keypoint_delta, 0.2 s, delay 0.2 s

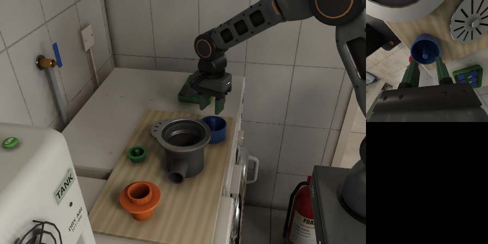R 63 544 838, 0 100 0, -84 1 54, 38. Base. Camera 1511, -2 58 81, 100 4 0

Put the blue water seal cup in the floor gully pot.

R503534496491500506509500494 B500500500
